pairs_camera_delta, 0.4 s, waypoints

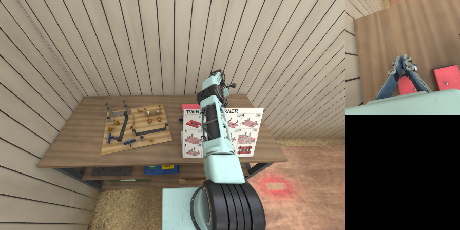R 423 -89 976, 51 57 65, 1 75 -67, 5. Base. Head -2 48. Camera 728, 0 -66 -75

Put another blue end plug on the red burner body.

position x=-2 y=+4 z=+5 rotation rx=+0.1 ry=-0.1 rz=+0.0 grip=-5 | base forward=+0 left=+0 turn_left=+0.0
